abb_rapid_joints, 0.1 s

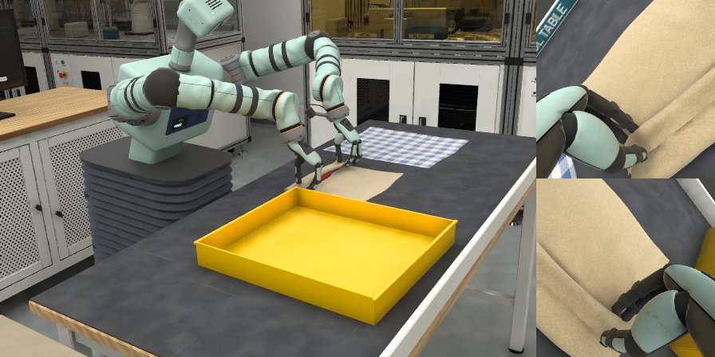R joints 124 56 -99 94 103 -74 90, 644 -117 773, -23 1 -97, 97 -2 -23, 21, tips 13 19 104, 18 52 107, 3 54 107. L joints 126 50 -101 90 105 -72 90, 648 78 775, -22 0 -98, -97 2 22, 15, tips 13 -26 105, 19 -53 106, 1 -54 107. Torso joints 65. Base. Camera 1373 -1294 1289, -55 76 -34, 82 57 -5
T_ROB_R: MoveAbsJ [123.5,56.4,-99.5,94.2,103.4,-73.9,90.2], vmax, fine, tool0;
T_ROB_R: g_MoveTo 21.0;
T_ROB_R: Set_thumb [13.2,19.1,104.3];
T_ROB_R: Set_index [18.3,51.9,106.8];
T_ROB_R: Set_middle [3.4,53.6,106.6];
T_ROB_L: MoveAbsJ [125.9,50.2,-101.2,90.3,104.9,-72.4,89.6], vmax, fine, tool0;
T_ROB_L: g_MoveTo 15.0;
T_ROB_L: Set_thumb [12.7,-25.7,104.6];
T_ROB_L: Set_index [18.6,-52.7,106.4];
T_ROB_L: Set_middle [1.3,-54.0,106.7];
Set_torso [64.5];
Set_base [0.0,0.0,0.0];

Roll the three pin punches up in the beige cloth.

T_ROB_R: MoveAbsJ [124.5,55.9,-100.7,93.0,104.2,-72.9,89.0], vmax, fine, tool0;
T_ROB_R: g_MoveTo 59.5;
T_ROB_R: Set_thumb [13.1,2.7,104.8];
T_ROB_R: Set_index [18.0,74.8,105.8];
T_ROB_R: Set_middle [3.3,75.7,105.5];
T_ROB_L: MoveAbsJ [125.9,49.9,-100.9,88.9,105.5,-72.6,88.6], vmax, fine, tool0;
T_ROB_L: g_MoveTo 60.5;
T_ROB_L: Set_thumb [12.6,-1.9,104.2];
T_ROB_L: Set_index [17.4,-75.1,105.2];
T_ROB_L: Set_middle [2.7,-74.6,105.3];
